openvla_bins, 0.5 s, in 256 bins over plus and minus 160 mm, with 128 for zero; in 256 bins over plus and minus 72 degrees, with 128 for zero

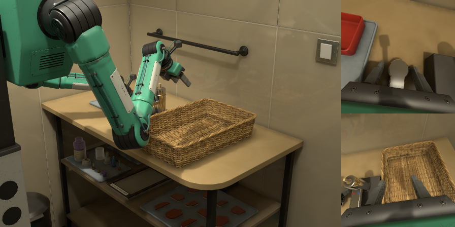R 45 -129 1749, 51 48 71, 69 26 -68, 62. L -144 -24 2117, 50 53 69, 68 26 -69, 66. Base. Camera 771, 0 -93 -37

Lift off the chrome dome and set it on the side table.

126 134 126 124 128 135 143 122 83 100 128 129 128 176 128 128 128
